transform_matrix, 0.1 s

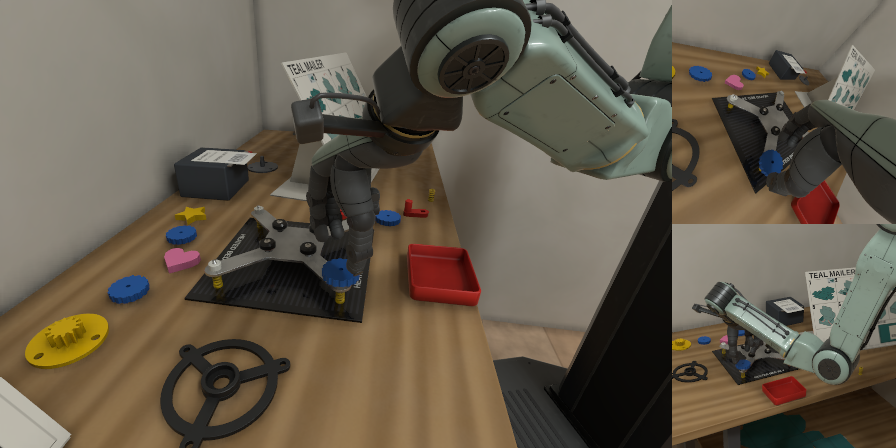R 538 18 92, 0 0 -100, 22 -98 0, 58, tips 19 18 148, 30 94 150, 8 95 150, -13 48 80. Camera 611 375 317, -16 -86 -48, -99 17 2
matrix: 0.976 0.218 0.000 0.538 0.218 -0.976 -0.001 0.018 0.000 0.001 -1.000 0.092; gripper: 0.058; thumb: 0.019 0.018 0.148; index: 0.030 0.094 0.150; middle: 0.008 0.095 0.150; ring: -0.013 0.048 0.080

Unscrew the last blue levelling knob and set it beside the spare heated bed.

matrix: 0.978 0.209 0.000 0.538 0.209 -0.978 -0.001 0.018 0.000 0.001 -1.000 0.090; gripper: 0.055; thumb: 0.019 0.021 0.148; index: 0.030 0.091 0.150; middle: 0.008 0.092 0.150
